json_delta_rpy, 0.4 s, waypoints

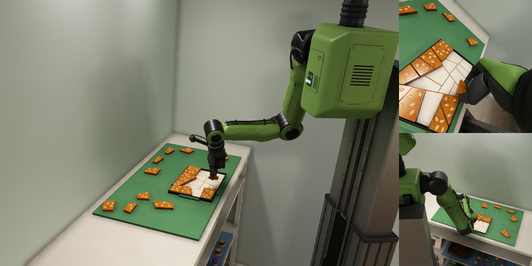R 300 -354 923, 1 18 -98, -44 -88 -17, 17, tips 14 24 124, 15 68 125, 6 43 69, -10 41 61. Base. Camera 609 973 1618, -16 -92 -36, -99 15 7

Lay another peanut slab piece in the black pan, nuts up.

{"arm": {"position": {"x": -0.1, "y": -1.3, "z": -38.3}, "rotation": {"roll": 1.5, "pitch": 0.8, "yaw": -0.7}, "grip": 0.02, "thumb": {"thumb_x": 0.2, "thumb_y": 4.2, "thumb_z": -0.8}, "index": {"index_x": 0.5, "index_y": -3.6, "index_z": -0.1}, "middle": {"middle_x": -0.1, "middle_y": 0.0, "middle_z": 0.4}, "ring": {"ring_x": 0.0, "ring_y": 0.0, "ring_z": -0.1}}}
